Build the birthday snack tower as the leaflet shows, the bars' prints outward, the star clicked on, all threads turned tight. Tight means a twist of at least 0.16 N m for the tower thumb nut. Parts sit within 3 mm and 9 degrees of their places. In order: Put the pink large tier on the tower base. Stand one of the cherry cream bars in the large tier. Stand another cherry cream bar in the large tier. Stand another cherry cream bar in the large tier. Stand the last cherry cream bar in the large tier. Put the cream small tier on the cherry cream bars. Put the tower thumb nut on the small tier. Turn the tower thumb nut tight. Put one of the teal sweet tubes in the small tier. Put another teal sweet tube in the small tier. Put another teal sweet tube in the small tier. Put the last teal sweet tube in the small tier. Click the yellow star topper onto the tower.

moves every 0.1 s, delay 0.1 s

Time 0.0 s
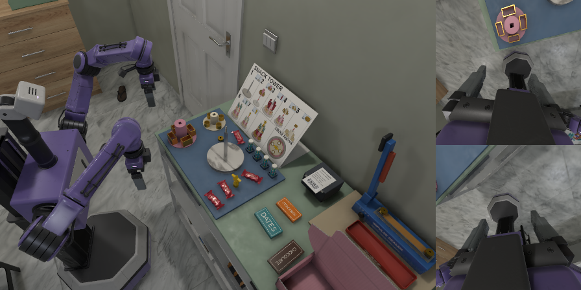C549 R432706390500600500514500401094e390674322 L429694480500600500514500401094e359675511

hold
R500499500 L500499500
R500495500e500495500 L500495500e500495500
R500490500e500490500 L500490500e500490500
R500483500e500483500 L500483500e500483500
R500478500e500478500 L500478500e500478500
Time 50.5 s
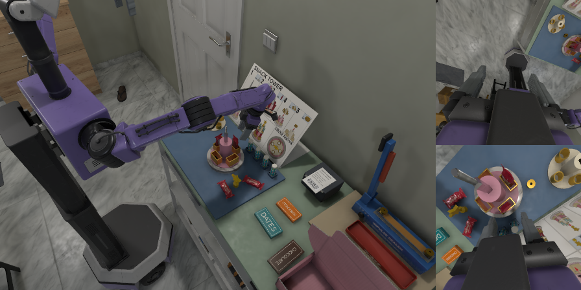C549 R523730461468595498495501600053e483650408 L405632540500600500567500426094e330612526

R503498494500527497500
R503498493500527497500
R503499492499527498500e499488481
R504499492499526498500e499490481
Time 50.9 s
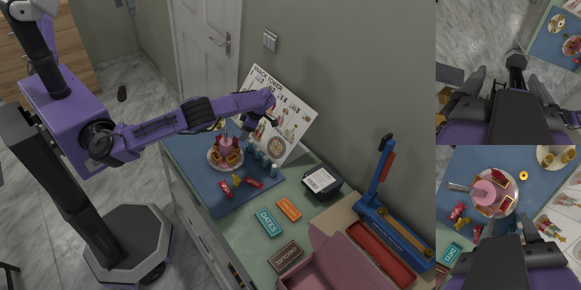C549 R524729459471596507524501597053e483645403 L405632540500600500567500426094e330612526

R504500492499526498500e498489483
R504500491499526498500
R503500490499526498500
R503500490499527498500
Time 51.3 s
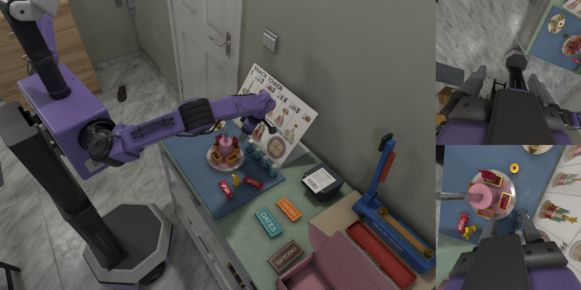C549 R525729456476596513551501586053e482642398 L405632540500600500567500426094e330612526

R503500490499527498500
R504500489498527498500
R504501489498526498500
R504501489498526498500
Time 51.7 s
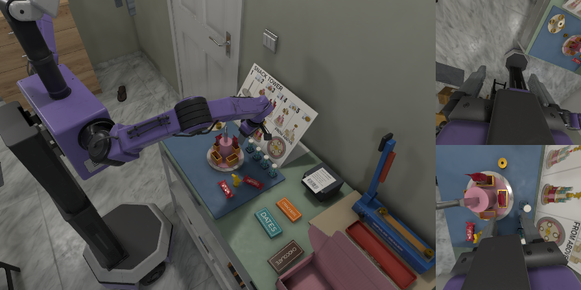C549 R526729453483597518573500568053e481637394 L405632540500600500567500426094e330612526

R504501489498526499500
R504501488498526499500
R504502488498527499500
R503502487498527499500
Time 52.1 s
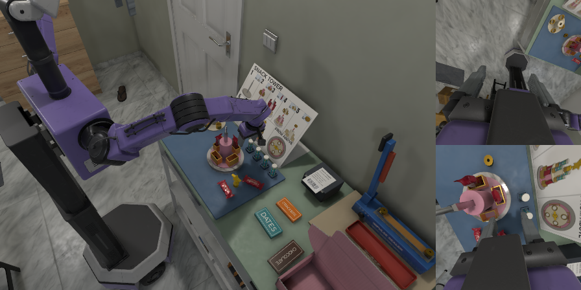C549 R527730450490598520589500545053e479633392 L405632540500600500567500426094e330612526

R503503487498527499500
R503503487498526499500
R503503487497526500500
R504503487497526500500
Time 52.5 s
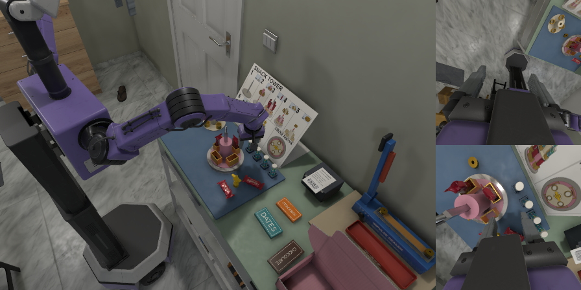C549 R528731446497598520599500517053e476629392 L405632540500600500567500426094e330612526

R503504487497526500500
R503504486498527500500
R503505486498527500500
R503505486498527500500
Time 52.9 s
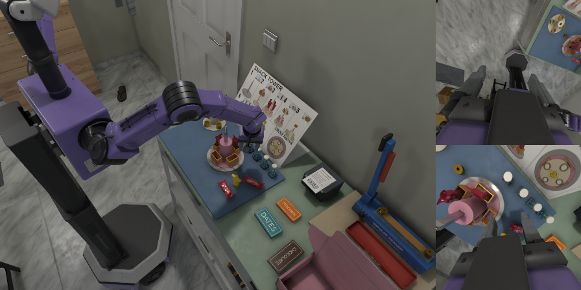C549 R529732442502599517599500488053e474626395 L405632540500600500567500426094e330612526

R503506486497526501500
R502506486497526501500
R502506487498526501500
R502506487498527501500
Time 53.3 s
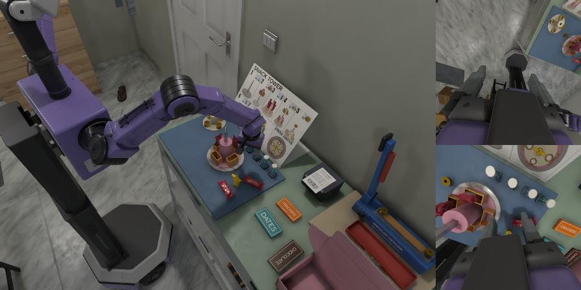C549 R530734437505599513592501460053e472624398 L405632540500600500567500426094e330612526

R502507487498527501500
R502507487498527501500
R502508487498526501500
R502507488498526501500
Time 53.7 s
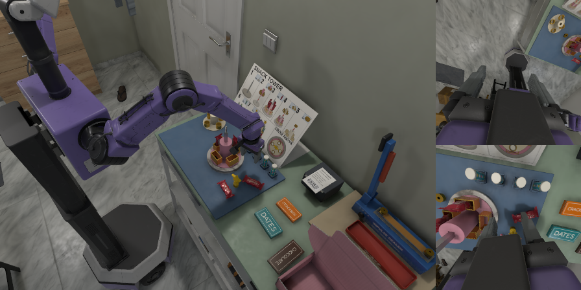C549 R531736434507599510579501438053e471624402 L405632540500600500567500426094e330612526

R502508488498526502500
R501508488498526502500
R501509488499527502500
R501509488499527502500
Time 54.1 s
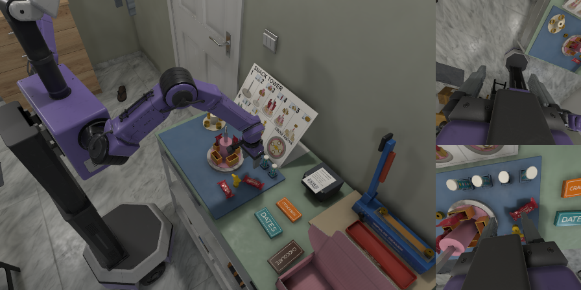C549 R531739429508600505555500417053e471625407 L405632540500600500567500426094e330612526

R501509488499527502500
R501509489499526502500
R501510490499526502500
R500511490499526502500
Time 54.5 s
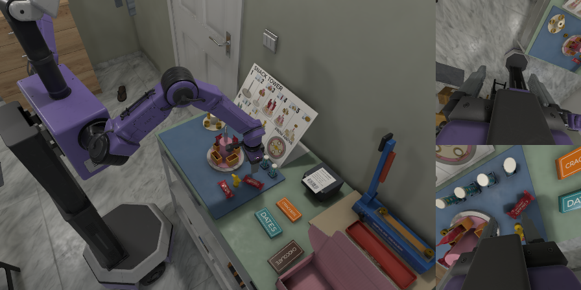C549 R532741426507600502529500404053e471626410 L405632540500600500567500426094e330612526

R501511491500527502500
R501512491500527502500
R501512492500526502500
R500512492500526502500
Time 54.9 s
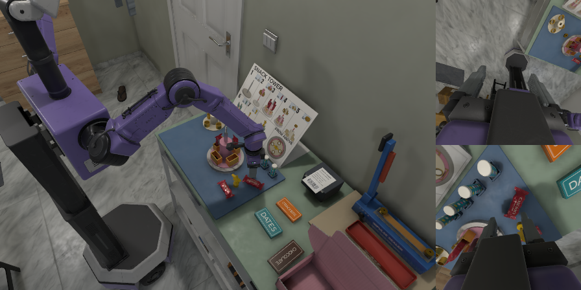C549 R532745423505600500500500400053e472629413 L405632540500600500567500426094e330612526

R500512493500526502500
R500512493500527502500
R500512494501526502500
R500511494501523502500
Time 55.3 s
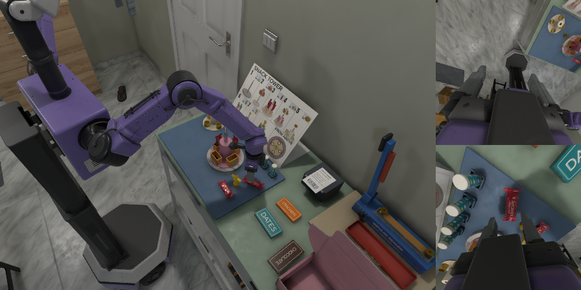C549 R532749421502600499472500404053e473633415 L405632540500600500567500426094e330612526

R500510495501519502500
R500508496500514501500
R500507497500509501500
R500506499
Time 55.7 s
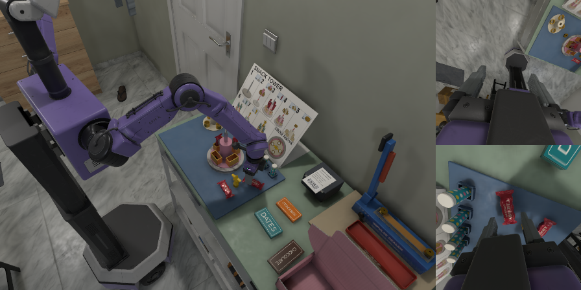C549 R532752419500600500453500412053e474636416 L405632540500600500567500426094e330612526

R500505500
R500505500
R500504500
hold
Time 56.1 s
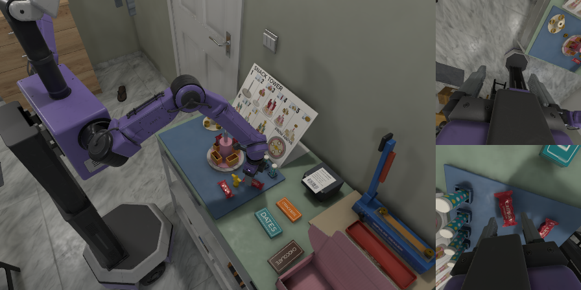C549 R532754419500600500450500413053e475637416 L405632540500600500567500426094e330612526

hold
hold
R500507500
R499514500
R499520500
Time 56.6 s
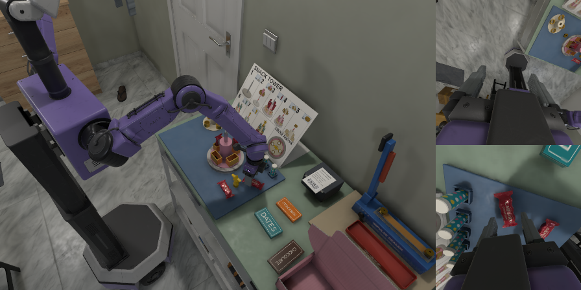C549 R532754419500600500451500413053e475638416 L405632540500600500567500426094e330612526

R500520500
R500515500
hold
hold
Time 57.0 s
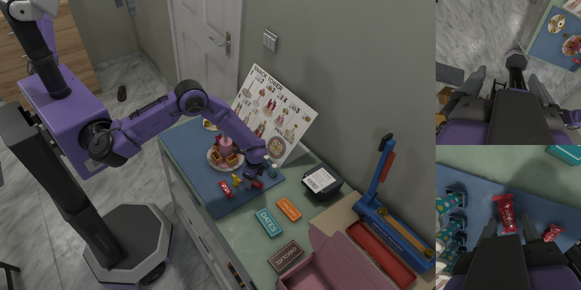C549 R532760419500600500451499413053e477642417 L405632540500600500567500426094e330612526

hold
hold
R500500500500500500460
R500500500500500500460
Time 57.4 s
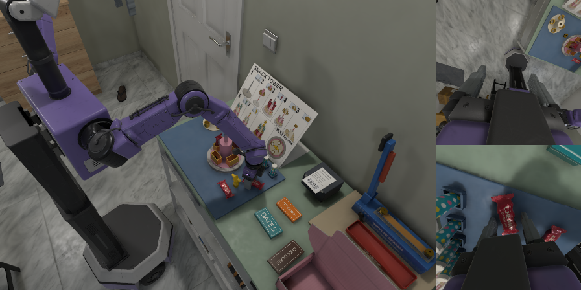C549 R532761419500600500451500413053e478642417 L405632540500600500567500426094e330612526

R500500500500500500461
R500500500
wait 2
R500492500
R499482500500501500500
R497466502502505503500
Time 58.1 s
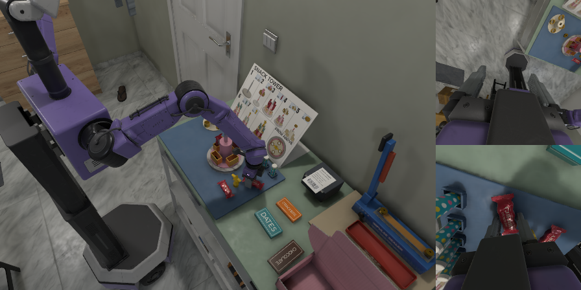C549 R532760419500600500450500413038e477642417 L405632540500600500567500426094e330612526

R493454504505510506500
R490444506508515510500
R488441507509518512500
R487441508510520513500
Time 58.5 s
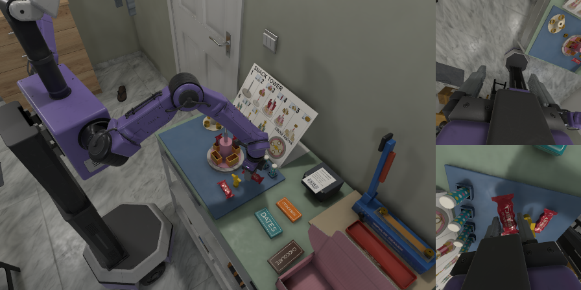C549 R530746420494600505441501419038e474634414 L405632540500600500567500426094e330612526

R486444509511521513500
R486449510512521512500
R485454511512520511500e487477479
R484460512513520511500
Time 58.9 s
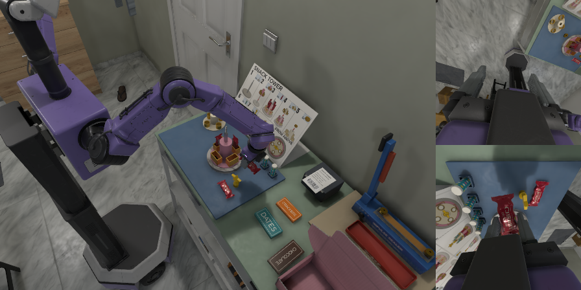C549 R526729423485597519425501434038e470624407 L405632540500600500567500426094e330612526

R484466512513520510500
R484472513514520509500
R484476513515520508500
R484480514515520507500
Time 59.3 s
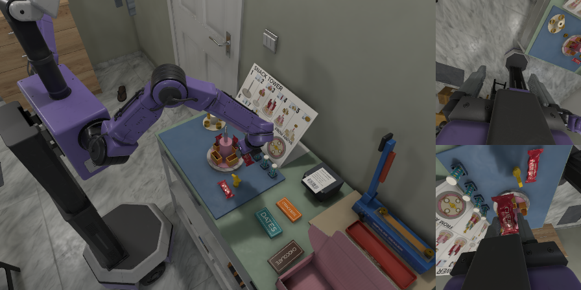C549 R521719427481591536412501452038e466618400 L405632540500600500567500426094e330612526

R484483513515521507500
R484486514515521506500
R484490513516520505500
R484494514516520504500
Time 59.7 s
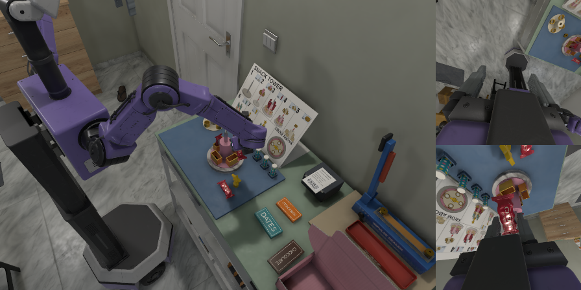C549 R517714431484584552405501470038e462613392 L405632540500600500567500426094e330612526

R484497513516520503500
R484500513516520502500e492497469
R485503513516520501500e494499472
R485505513516520500500e496501477
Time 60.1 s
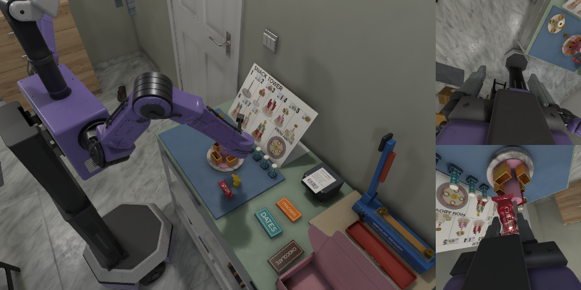C549 R511713436497571570400501495038e459611382 L405632540500600500567500426094e330612526

R486508512516520499500e499503480
R486510511516521498500e503508477
R487511510515521497500e507515468
R487512510515521496500e511523460
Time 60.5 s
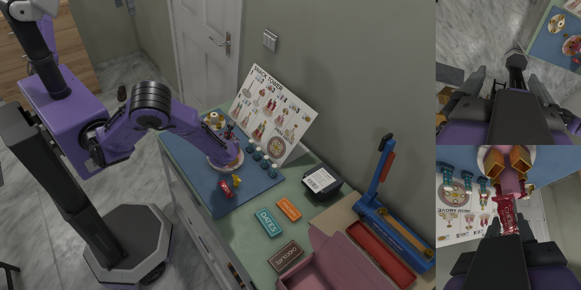C549 R507715440514558581401501517038e459612376 L405632540500600500567500426094e330612526

R487513509515520496500e515530460
R488514509515520495500e519536465
R488515508514520494500e523541472
R489515507514521493500
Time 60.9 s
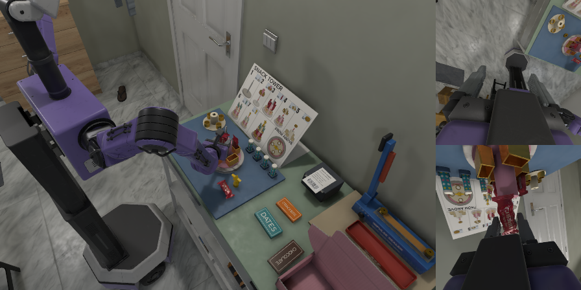C549 R503719443534542584407500538038e463620364 L405632539500600500567500426094e330612526

R490515506513521492500
R492514504513521492500
R493514503512521491500
R494512502510519491500
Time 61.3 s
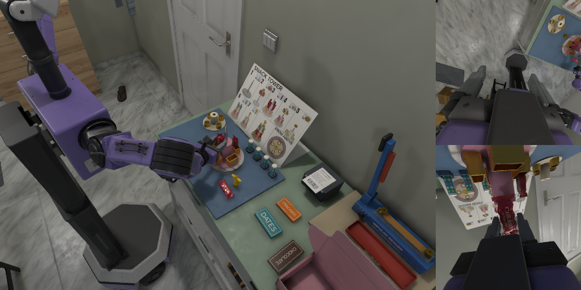C549 R500723446555526579418500557038e471637356 L405632540500600500567500426094e330612526

R495510501509517492500
R496507499508515492500
R497507497507515492500e450611451
R498506497508516491500e435616461
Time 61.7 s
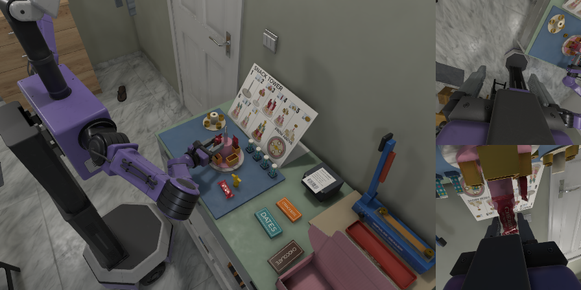C549 R498727446570514570430501571038e472665344 L405632540500600500567500426094e330612526

R496506499507514492500e439599480
R495505503507511493500
R495505504505507495500
R497505503
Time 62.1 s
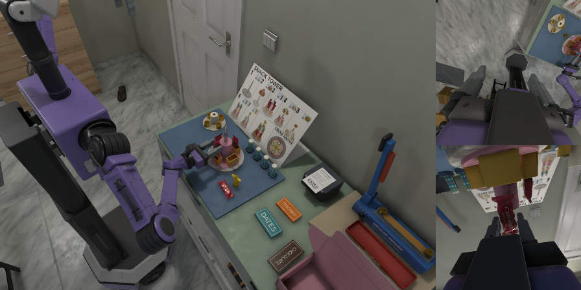C549 R497728445580504559441501580038e454696334 L405632539500600500567500426094e330612526

R498505502
R499504501
R500503500
R500503500
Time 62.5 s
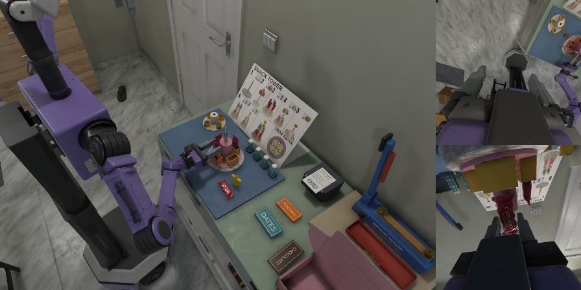C549 R497730446582500557443500582038e450703335 L405632540500600500567500426094e330612526

hold
hold
hold
R500501500
R500504500
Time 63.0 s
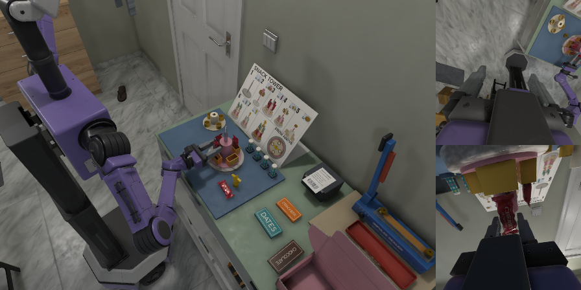C549 R497731446582500557443500582038e450703335 L405632540500600500567500426094e330612526

R499509501
R499513501500499500500
R499517500500498500500
R500518500500496500500
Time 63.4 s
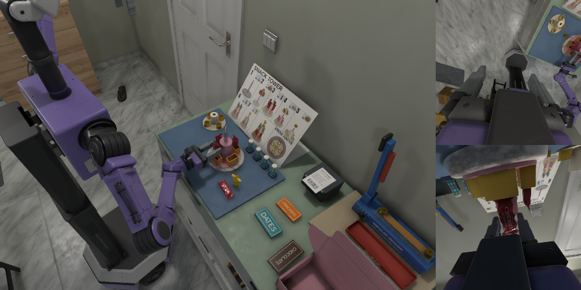C549 R497733446582500557443500582038e449705336 L405632540500600500567500426094e330612526

R500519499500495500500
R500517500500495500500
R499514499500495500500
R499511500
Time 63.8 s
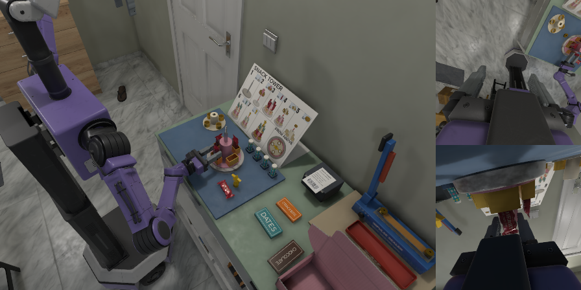C549 R497739446579500561439500579038e449705336 L405632540500600500567500426094e330612526

R499508500500497500500
R500505500
hold
hold
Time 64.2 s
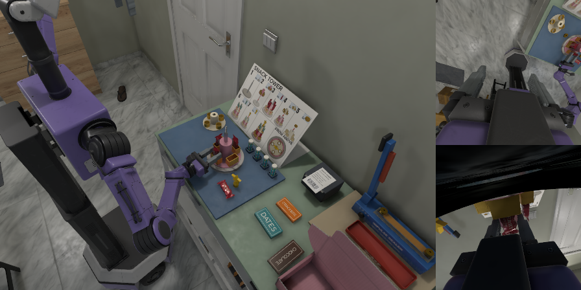C549 R496741446577499563437500577038e449705336 L405632540500600500567500426094e330612526

R500501500
hold
hold
R500501500500500500515
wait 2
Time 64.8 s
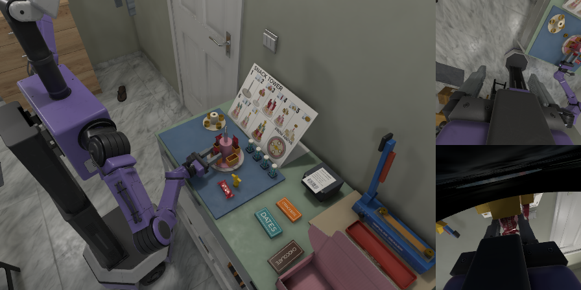C549 R496742446577499564436500577053e449705336 L405632540500600500567500426094e330612526

hold
R497500498
R492500494
R484498487
R474493478e502476487
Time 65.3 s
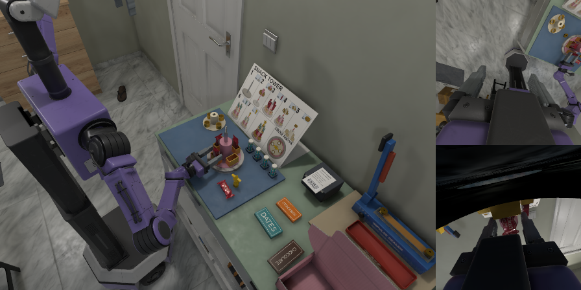C549 R496742446577499564436500577053e449704336 L405632540500600500567500426094e330612526

R469484473
R468472473
R473466479
R480468486500500500500
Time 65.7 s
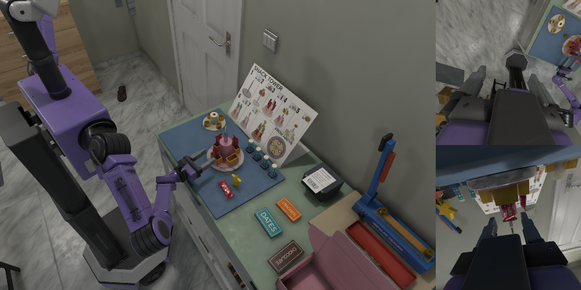C549 R487738438577500564436500577053e451695331 L405632540500600500567500426094e330612526

R487477492
hold
R497493498
hold
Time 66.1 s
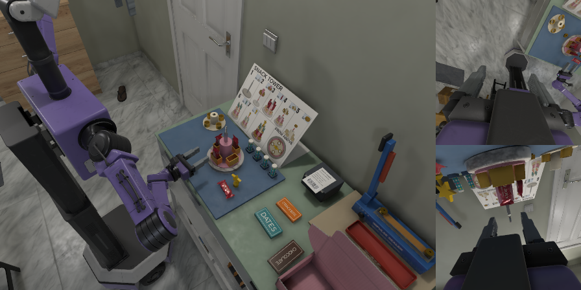C549 R482730434577500564436500577053e457683332 L405632540500600500567500426094e330612526

hold
hold
R500500500
R500500501
R500499502501498499500
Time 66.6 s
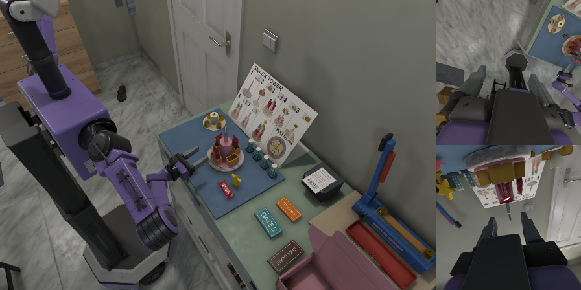C549 R482729434577500564436500577053e457683332 L405632540500600500567500426094e330612526

R499498506502494497500e510493505
R497497510504488495500e518487511
R495496514505482493500
R493496517505475492500
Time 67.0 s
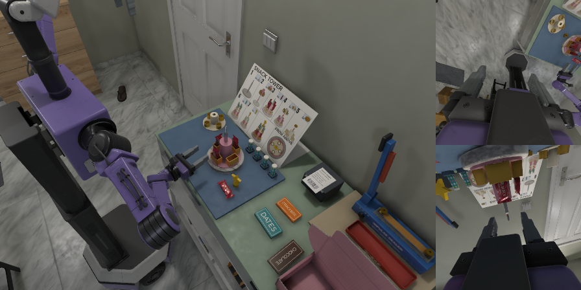C549 R482729436574497567433500574053e460681333 L405632540500600500567500426094e330612526

R491498517504468491500e534466527
R489501515501462492500e534456534
R489504509496457493500e531449537
R492509501490454494500e528443542
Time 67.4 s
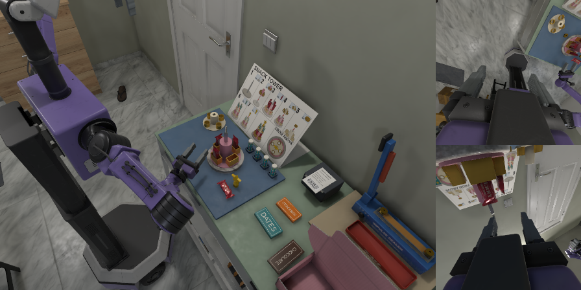C549 R479728441549487586414504550053e469672341 L405632540500600500567500426094e330612526

R498513489482453495500e521436544
R507516476474454496500e514432548
R518515464466458496500e505430549
R531512452459464495500e496431549
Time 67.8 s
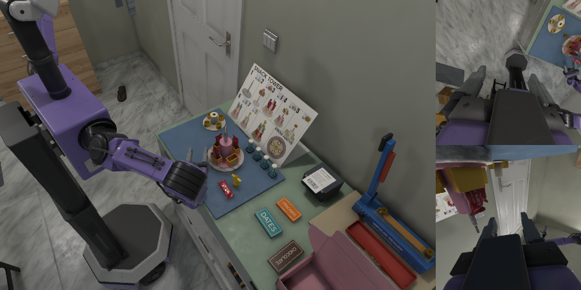C549 R477731439501499600401513501053e477653354 L405632540500600500567500426094e330612526

R543504444455472494500e488434547
R552494438453480492500e482438544
R557484437454487491500e478445540
R557476440458493490500e476453535
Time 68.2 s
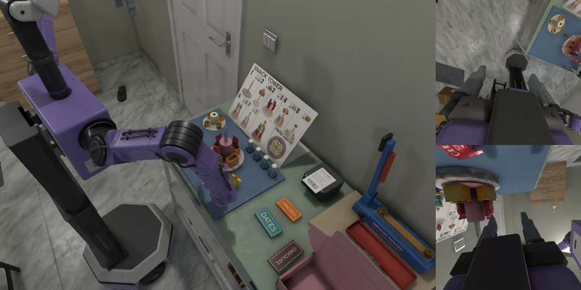C549 R488734423469543585408509462053e475632368 L405632540500600500567500426094e330612526

R553471447463497489500e476462529
R544471457471500490500e478471523
R532475468479501492500e483479517
R520484481487501495500e490488511
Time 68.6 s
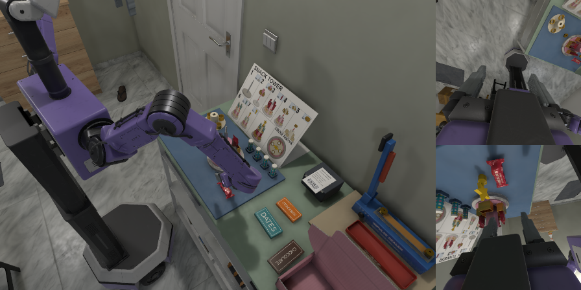C549 R505726406471576558411501454053e467619378 L405632540500600500567500426094e330612526

R510491490
hold
hold
R500500500
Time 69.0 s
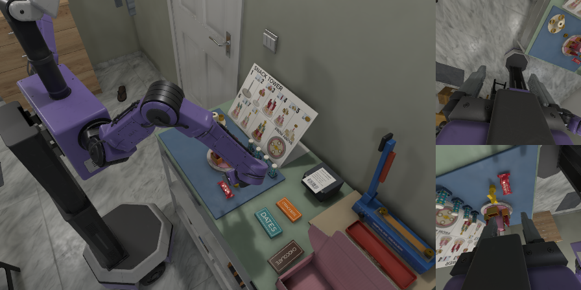C549 R510722401475584549411500455053e465616381 L405632540500600500567500426094e330612526

hold
hold
R499506501502500501500
R499514502506500503500
R499527503511500506500
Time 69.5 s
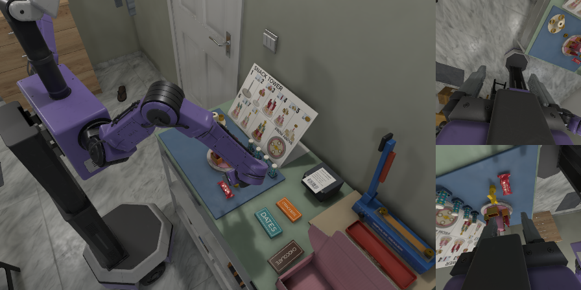C549 R510722401475583549411500455053e465616381 L405632540500600500567500426094e330612526

R499538503517500508500
R498547503520500510500
R498552504523500511500
R497553505523501511500
